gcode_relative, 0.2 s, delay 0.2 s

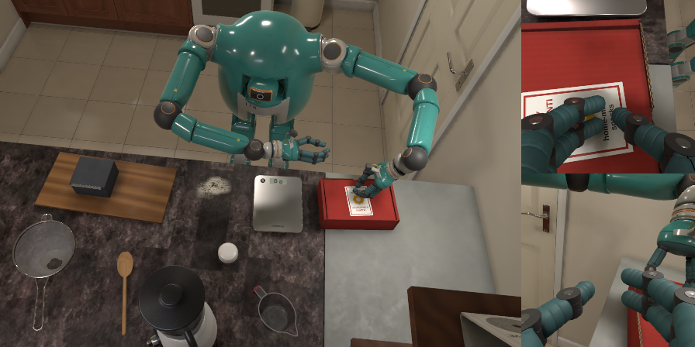R 381 218 165, -20 97 -10, 94 22 24, 24, tips 0 -21 146, 12 20 147, -12 20 147. L 481 351 101, -2 -49 -87, -100 3 1, 6, tips 0 12 145, 12 -11 146, -12 -11 146. Base. Camera 1223 34 1317, -53 -1 -85, -9 100 4

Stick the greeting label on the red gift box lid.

T1 G91 G1 X0.0 Y0.0 Z0.0 A0.0 B0.0 C0.0 S24.1
T2 G91 G1 X0.0 Y4.1 Z-3.5 A0.0 B0.0 C0.0 S6.1
